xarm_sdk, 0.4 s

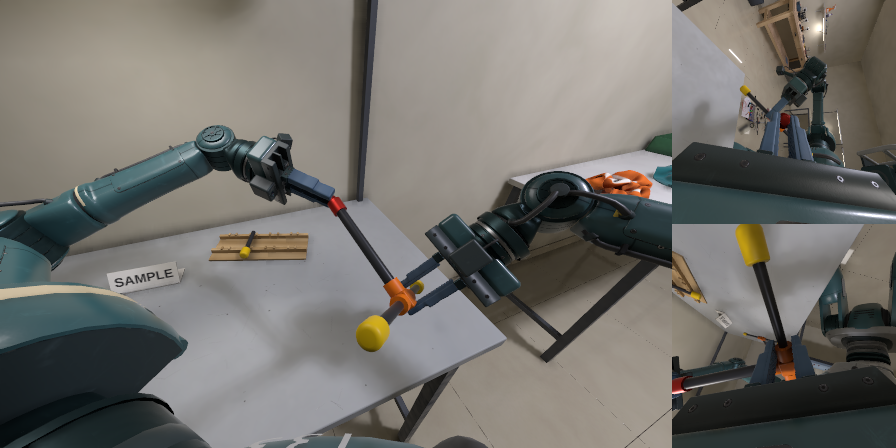R 343 41 169, -47 60 -65, -44 -80 -42, 22. L 399 202 265, 6 -97 -24, -42 -24 87, 13. Base. Camera 108 39 449, 73 36 -58, 44 -90 0
right.set_servo_cartesian([342.8, 40.6, 168.6, -147.4, 39.3, -6.8])
right.set_gripper_position(168)
left.set_servo_cartesian([399.4, 201.9, 264.7, 105.5, -24.8, -3.2])
left.set_gripper_position(97)
base.move(0.0, 0.0, 0.0)

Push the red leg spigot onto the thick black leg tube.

right.set_servo_cartesian([340.5, 38.3, 166.7, -147.5, 38.9, -5.7])
right.set_gripper_position(0)
left.set_servo_cartesian([401.5, 204.1, 266.6, 105.6, -24.9, -2.7])
left.set_gripper_position(2)
base.move(-0.2, 0.0, 0.0)
